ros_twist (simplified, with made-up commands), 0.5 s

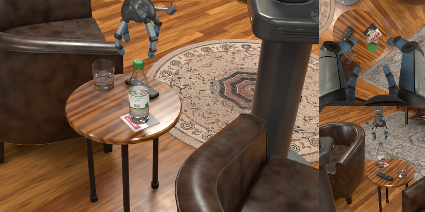R 486 263 777, 0 0 -100, 75 67 0, 99, tips 0 -57 147, 58 0 147, 0 58 147, -57 0 147. Camera 354 1509 1433, 4 -82 -57, -100 -7 2

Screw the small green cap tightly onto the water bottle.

twist: {linear: {x: 0.000, y: 0.001, z: 0.050}, angular: {x: 0.00, y: 0.00, z: 0.00}}
gripper: {position: 0.100}
thumb: {thumb_x: 0.000, thumb_y: 0.000, thumb_z: 0.000}
index: {index_x: 0.000, index_y: 0.000, index_z: 0.000}
middle: {middle_x: 0.000, middle_y: 0.000, middle_z: 0.000}
ring: {ring_x: 0.000, ring_y: 0.000, ring_z: 0.000}
